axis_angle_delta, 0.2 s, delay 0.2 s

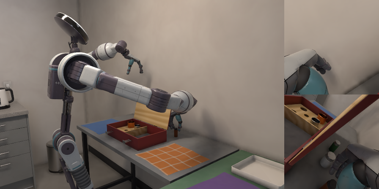R 695 -201 913, 1 1 -100, -16 99 1, 49, tips 21 23 153, 29 92 155, 6 93 154. L 608 276 1307, 0 0 -100, -99 -12 0, 119, tips 22 14 152, 30 -130 154, 6 -130 154. Base. Camera -338 -1608 1493, 47 87 -18, 88 -48 -3

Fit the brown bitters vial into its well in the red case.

right position: 0.0 0.0 -1.2; rotation: -0.41 -0.39 -0.83 0.1; gripper: 4.7; thumb: 0.0 0.1 0.0; index: 0.0 -0.1 0.0; middle: 0.0 -0.1 0.0
left position: 0.0 0.0 0.0
base: 0.0 0.0 0.0
